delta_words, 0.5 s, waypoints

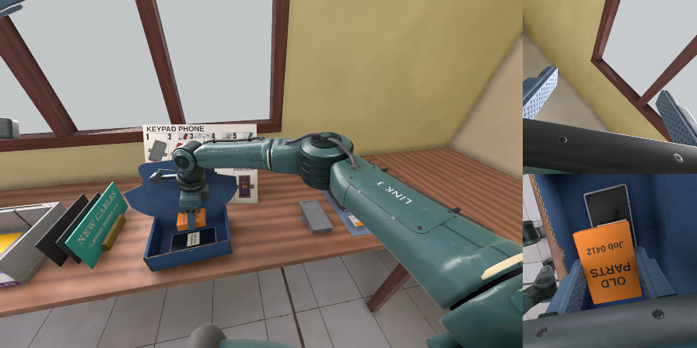R -205 423 370, -18 98 -5, -25 0 97, 52. L -277 -47 289, 43 -41 80, -86 7 50, 110. Base. Head -14 35. Camera 542, 0 58 81, 100 0 0

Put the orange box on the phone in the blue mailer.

R left 14 down 8 near 1 tipaway 0 close 3 L right 0 B500500499
